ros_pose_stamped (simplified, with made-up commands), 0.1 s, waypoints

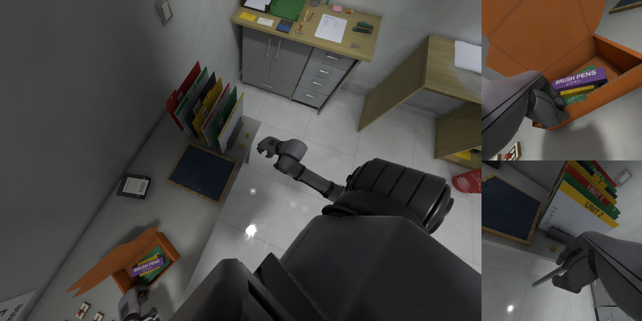R 308 -331 138, 0 0 -100, 100 0 0, 20, tips 15 29 124, 22 65 125, 5 64 125, -12 65 122, -32 66 110. L 283 470 65, -1 0 -100, -100 -4 1, 0, tips 14 -37 124, 21 -48 125, 5 -51 125, -11 -52 122, -29 -52 110. Base. Camera 196 -38 901, 22 -23 -95, -73 -69 0
right_pose: {position: {x: 0.3077, y: -0.3307, z: 0.1383}, orientation: {x: 0.707, y: 0.707, z: 0.000, w: 0.000}}
right_gripper: {position: 0.0203}
right_thumb: {thumb_x: 0.0152, thumb_y: 0.0291, thumb_z: 0.1245}
right_index: {index_x: 0.0220, index_y: 0.0647, index_z: 0.1249}
right_middle: {middle_x: 0.0050, middle_y: 0.0641, middle_z: 0.1255}
right_ring: {ring_x: -0.0123, ring_y: 0.0646, ring_z: 0.1219}
right_little: {little_x: -0.0320, little_y: 0.0659, little_z: 0.1096}
left_pose: {position: {x: 0.2829, y: 0.4700, z: 0.0652}, orientation: {x: 0.721, y: -0.693, z: -0.001, w: 0.003}}
left_gripper: {position: 0.0000}
left_thumb: {thumb_x: 0.0144, thumb_y: -0.0370, thumb_z: 0.1244}
left_index: {index_x: 0.0205, index_y: -0.0485, index_z: 0.1249}
left_middle: {middle_x: 0.0050, middle_y: -0.0505, middle_z: 0.1252}
left_ring: {ring_x: -0.0112, ring_y: -0.0517, ring_z: 0.1217}
left_little: {little_x: -0.0291, little_y: -0.0520, little_z: 0.1098}
base: {forward: 0.0000, left: 0.0000, turn_left: 0.000}

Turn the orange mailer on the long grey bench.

right_pose: {position: {x: 0.3078, y: -0.3309, z: 0.1383}, orientation: {x: 0.707, y: 0.707, z: 0.000, w: 0.000}}
right_gripper: {position: 0.0200}
right_middle: {middle_x: 0.0050, middle_y: 0.0637, middle_z: 0.1255}
right_ring: {ring_x: -0.0127, ring_y: 0.0645, ring_z: 0.1219}
right_little: {little_x: -0.0316, little_y: 0.0659, little_z: 0.1096}
left_pose: {position: {x: 0.2777, y: 0.4609, z: 0.0653}, orientation: {x: 0.773, y: -0.634, z: -0.001, w: 0.003}}
left_thumb: {thumb_x: 0.0194, thumb_y: -0.0661, thumb_z: 0.1114}
left_index: {index_x: 0.0195, index_y: -0.0357, index_z: 0.1201}
left_middle: {middle_x: 0.0050, middle_y: -0.0435, middle_z: 0.1220}
left_ring: {ring_x: -0.0112, ring_y: -0.0476, ring_z: 0.1196}
left_little: {little_x: -0.0300, little_y: -0.0485, little_z: 0.1087}
base: {forward: 0.0001, left: 0.0000, turn_left: 0.000}
